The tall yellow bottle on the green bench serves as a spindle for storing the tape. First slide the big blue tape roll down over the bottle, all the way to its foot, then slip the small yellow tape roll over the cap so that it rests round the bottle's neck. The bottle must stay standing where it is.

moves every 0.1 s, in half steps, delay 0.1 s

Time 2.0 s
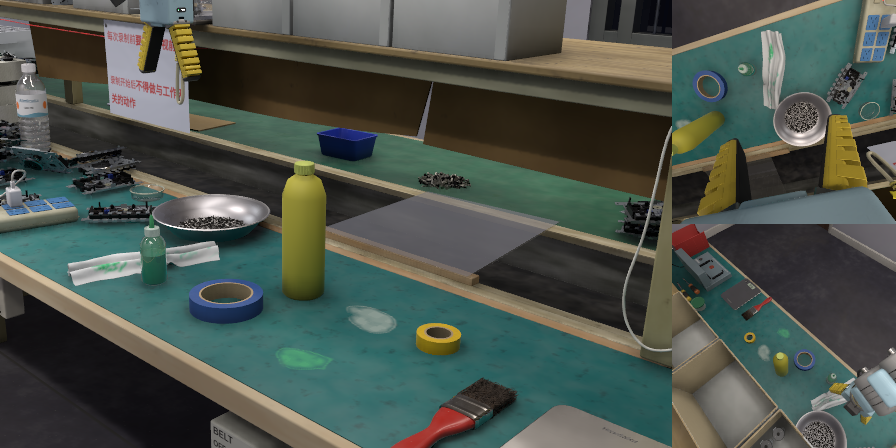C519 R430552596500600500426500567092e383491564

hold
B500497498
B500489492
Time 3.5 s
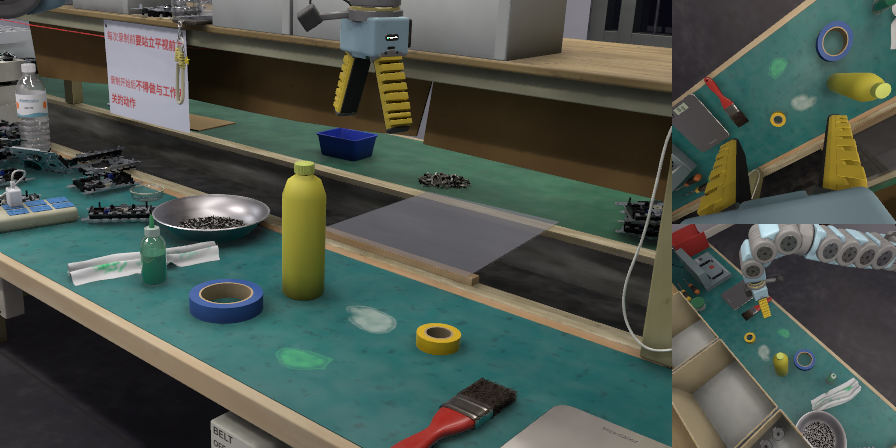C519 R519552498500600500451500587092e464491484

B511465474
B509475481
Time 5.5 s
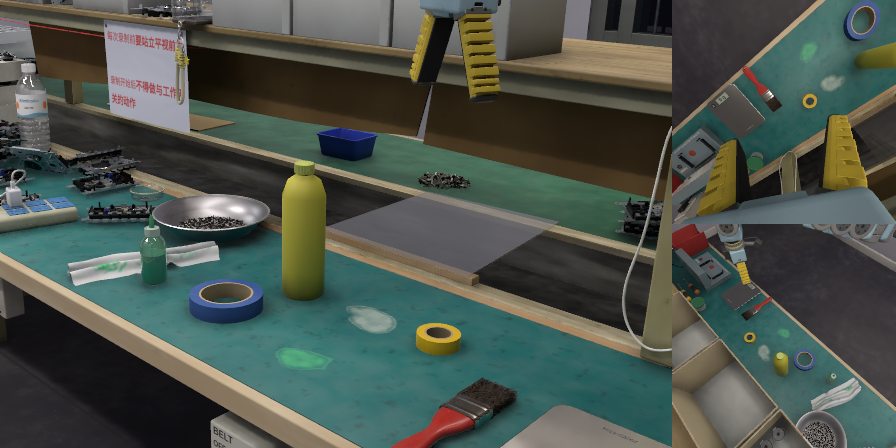C519 R534536479500600500457500590092e478475468

Re500500500
hold
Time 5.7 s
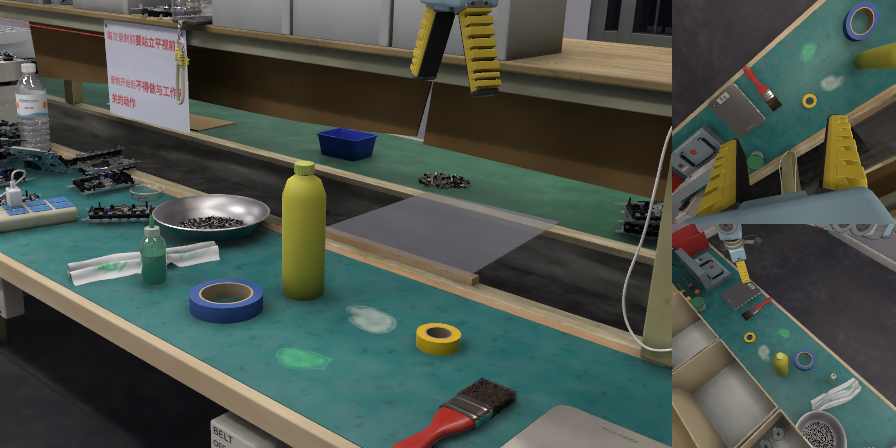C519 R534536479500600500457500590092e478475468

hold
R500500502500498500500
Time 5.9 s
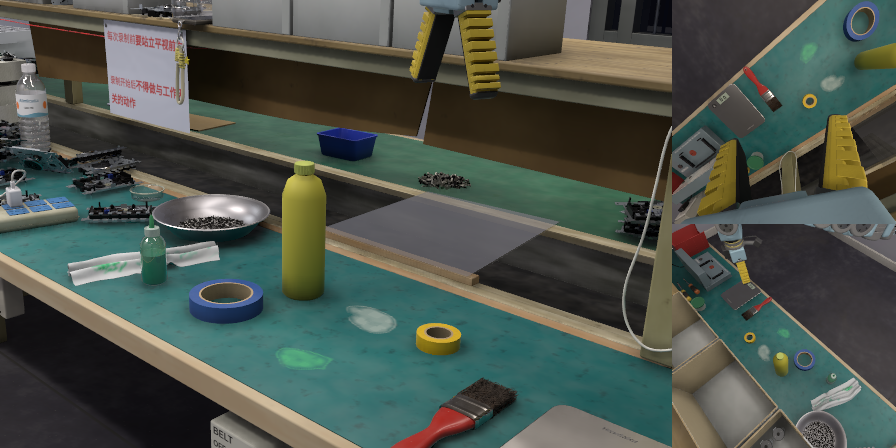C519 R533536479500600500457500590092e478475468

R499508504496490499500
R500516510491480495500
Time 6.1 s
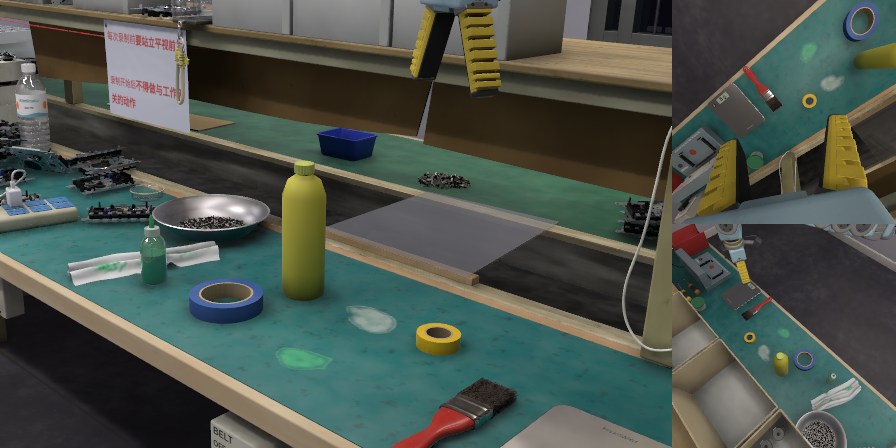C519 R533536479500600499455500589092e478476468

R499522516489474494500
R497524519487470494500e483520533
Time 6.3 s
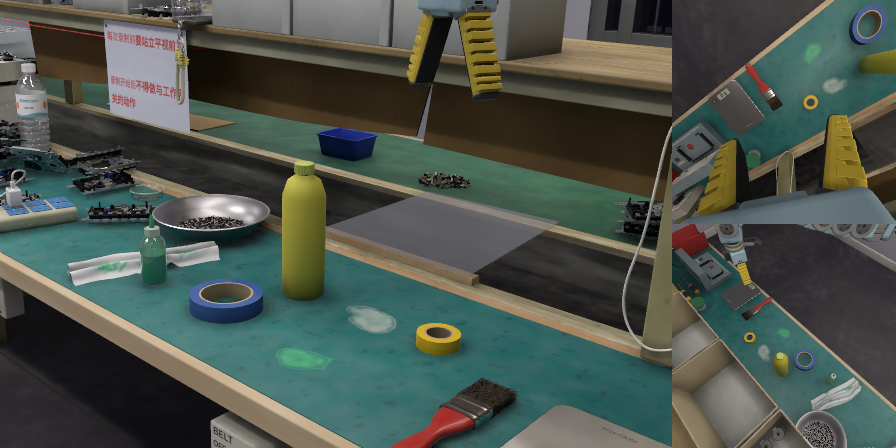C519 R533539481503600495445506583092e476479472

R497526519485468494500e478506536
R497526521485466494500e474510537
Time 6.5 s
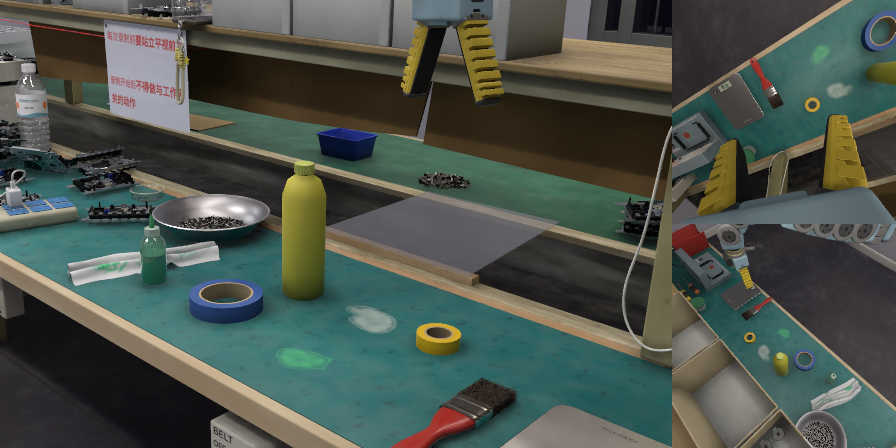C519 R533541482505599491438510578092e474480475

R499526518485466492500e472524537
R499526518485468492500
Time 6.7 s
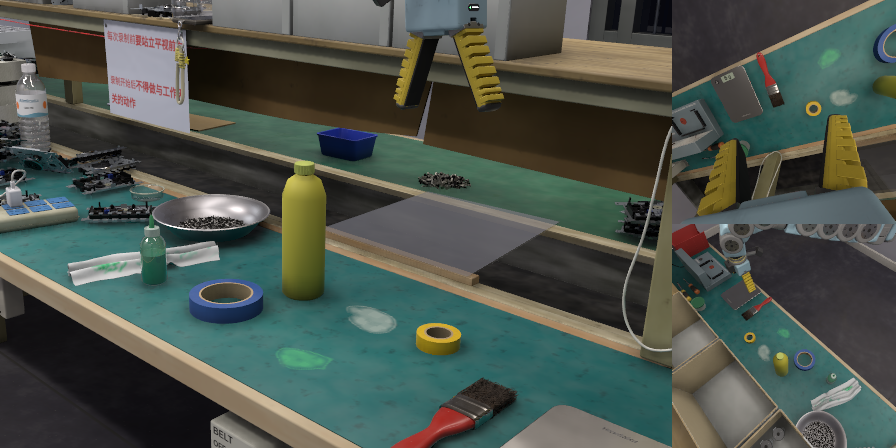C519 R533544485508599486428516568092e472482479

R499526520487468492500
R499526520487468492500
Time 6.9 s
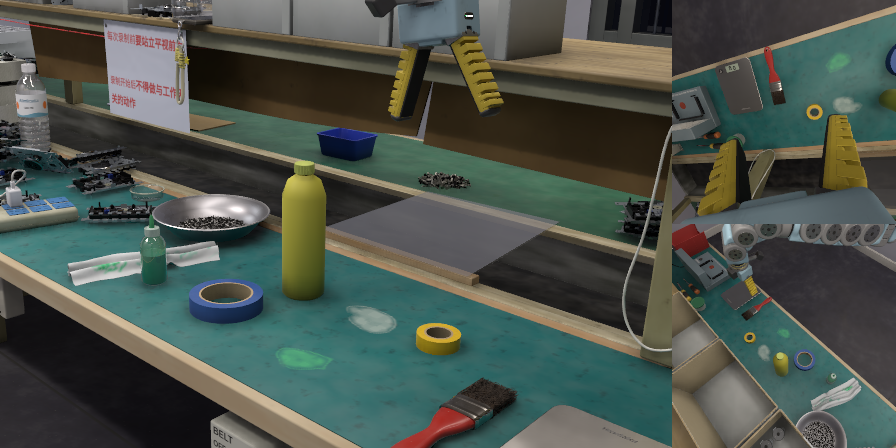C519 R533547487512597481421521557092e469486483

R499524520487468492500
R499526518487466492500
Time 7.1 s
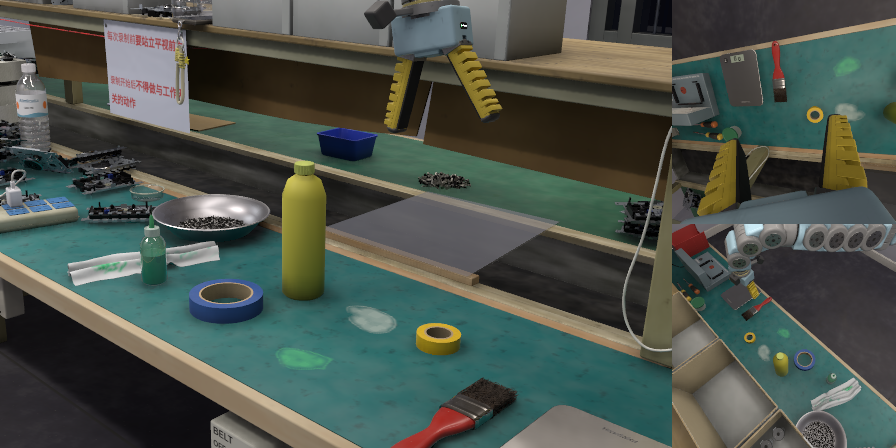C519 R533550489517596479415526546092e467490486

R497528517485466492500
R497526519485468492500
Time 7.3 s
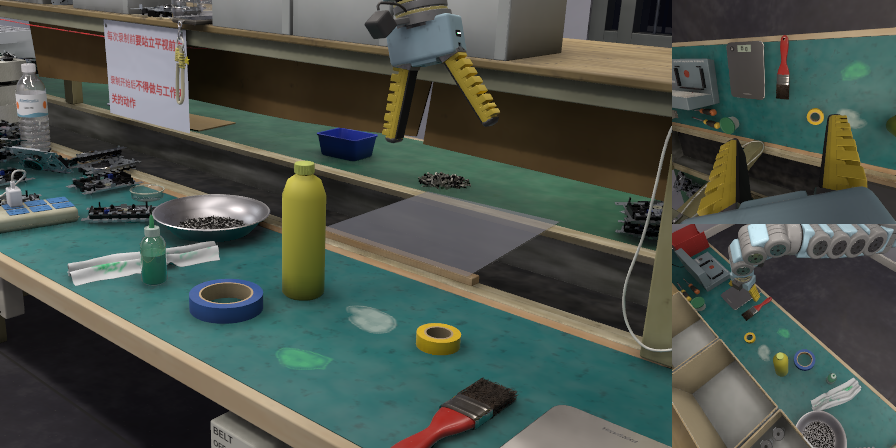C519 R533553491523594476410530533092e463495489

R499524520487468492500e467540520
R499526520487468492500e467536518
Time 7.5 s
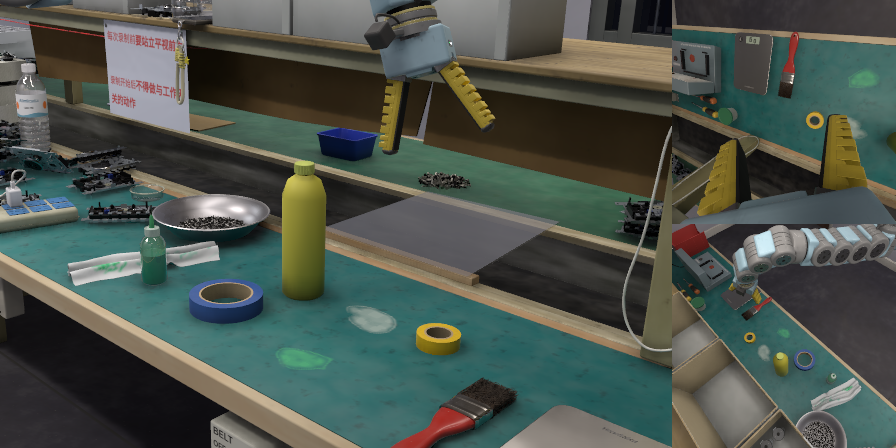C519 R532556493528592474408533519092e460499491

R497526521487466492500e466544514
R499524520487468492500e467542512
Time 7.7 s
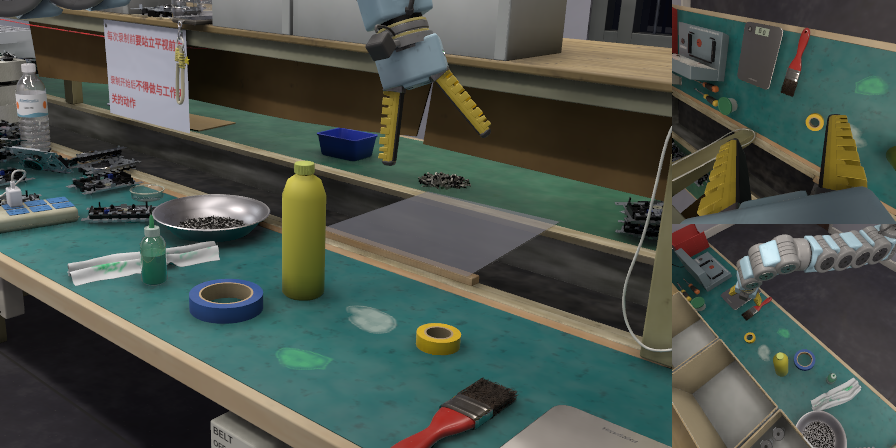C519 R532559496533590473407536506092e456503492

R499524516487472492500e471542511
R497522517489474494500e474544502
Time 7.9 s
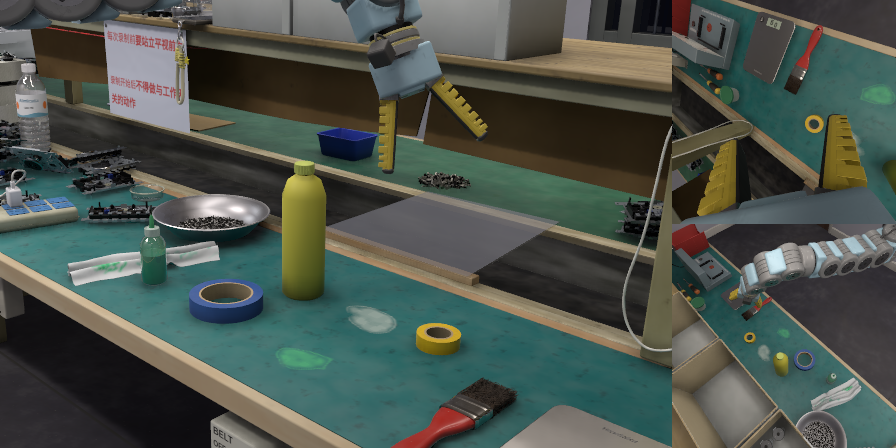C519 R532562497539588472408538493092e454508494

R492522515489474496500e477554494
R483526517487470494500
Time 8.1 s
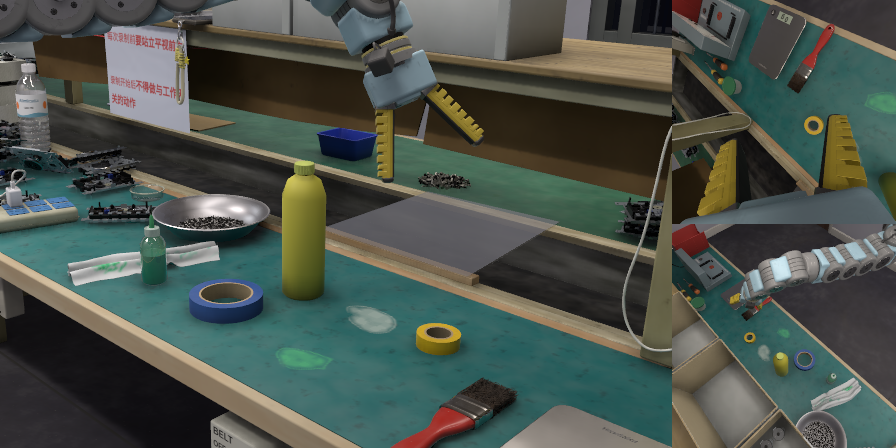C519 R532564499543586473410540482092e451513493

R471530521487468492500
R461532523489468494500
